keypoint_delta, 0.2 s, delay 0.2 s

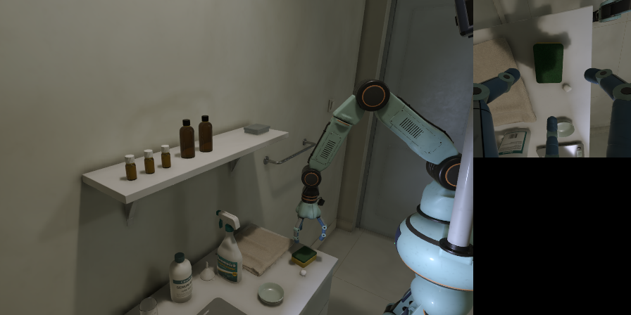R 285 679 1027, 0 100 -4, 20 -4 -98, 100, tips 0 -58 147, 50 29 147, -50 29 147. Camera 809, 0 33 95, 100 -1 0

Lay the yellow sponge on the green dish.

R500507502497500504499500496t500501500i500500500m500500500
